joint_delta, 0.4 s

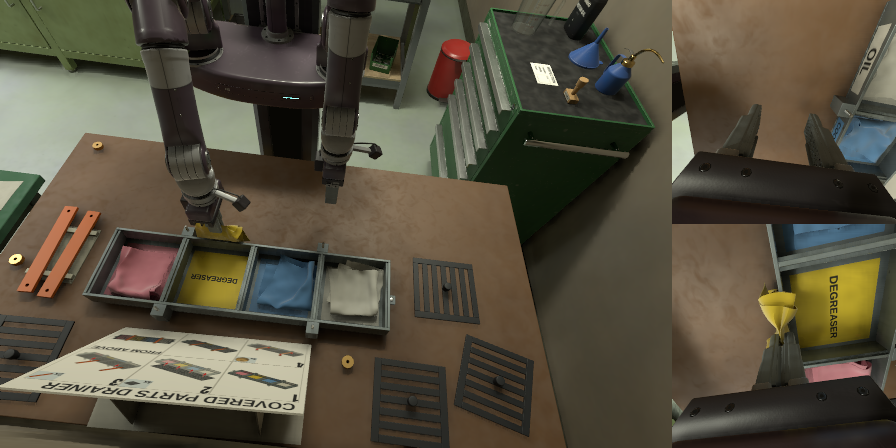R joints -17 37 31 75 0 37 107, 490 -57 108, 0 0 -100, 100 1 0, 4. L joints 3 18 28 117 -1 17 -92, 360 206 136, 0 0 -100, 100 0 0, 55. Torso joints 810. Base. Camera 887 208 812, -53 2 -85, -9 99 8

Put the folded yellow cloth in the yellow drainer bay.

R505559474440500524495496 B500500500
